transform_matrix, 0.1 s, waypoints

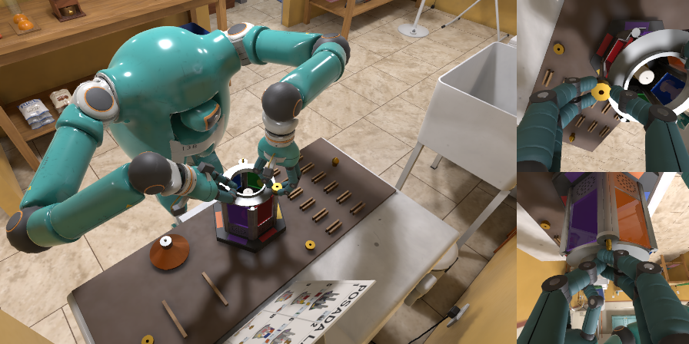R 437 -99 185, 0 68 -74, -100 0 -1, 0, tips 0 -4 145, 12 2 145, -12 3 146. L 494 -7 185, 0 0 -100, -88 -47 0, 14, tips 0 16 145, 12 -15 146, -12 -15 146. Base. Camera 847 -362 777, -51 44 -74, 65 76 0
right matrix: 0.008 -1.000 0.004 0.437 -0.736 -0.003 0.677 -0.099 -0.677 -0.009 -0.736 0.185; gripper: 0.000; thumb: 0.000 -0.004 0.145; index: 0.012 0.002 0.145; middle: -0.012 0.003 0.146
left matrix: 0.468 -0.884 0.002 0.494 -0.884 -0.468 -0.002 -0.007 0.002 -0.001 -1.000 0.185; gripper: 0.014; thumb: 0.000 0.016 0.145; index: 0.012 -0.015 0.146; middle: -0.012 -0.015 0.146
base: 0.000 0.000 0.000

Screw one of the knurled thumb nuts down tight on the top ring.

right matrix: 0.003 -1.000 -0.002 0.437 -0.741 -0.003 0.671 -0.098 -0.671 -0.001 -0.741 0.178; thumb: 0.000 -0.001 0.143; index: 0.012 0.000 0.145; middle: -0.012 0.000 0.145
left matrix: 0.190 -0.982 0.002 0.495 -0.982 -0.190 -0.002 -0.007 0.002 -0.001 -1.000 0.185; gripper: 0.000; thumb: 0.000 0.005 0.140; index: 0.012 -0.008 0.143; middle: -0.012 -0.006 0.143
